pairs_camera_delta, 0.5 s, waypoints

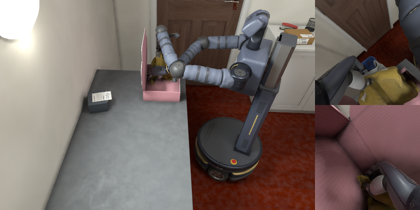R -38 -173 1680, -40 44 80, -92 -19 -35, 9, tips 15 37 123, 21 61 125, 4 61 125, -12 61 121, -28 62 110. L 44 -346 1698, -3 85 53, -13 52 -85, 2, tips 15 -33 125, 21 -50 125, 3 -50 127, -13 -47 122, -28 -49 109. Base. Camera 1879, 1 -71 -70

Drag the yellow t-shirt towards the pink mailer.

R: position x=+6 y=+0 z=-1 rotation rx=+0.0 ry=+1.3 rz=-1.3 grip=+27 thumb thumb_x=+1 thumb_y=-22 thumb_z=+1 index index_x=+0 index_y=+7 index_z=+0 middle middle_x=+0 middle_y=+7 middle_z=+0 ring ring_x=+0 ring_y=+7 ring_z=+0 little little_x=+0 little_y=+8 little_z=+0 | L: position x=+0 y=+0 z=+0 grip=-2 thumb thumb_x=+3 thumb_y=-25 thumb_z=-9 index index_x=-1 index_y=+12 index_z=-5 middle middle_x=+2 middle_y=+7 middle_z=-4 ring ring_x=+0 ring_y=+0 ring_z=+0 little little_x=+0 little_y=-1 little_z=+0 | base forward=+0 left=+0 turn_left=+0.0
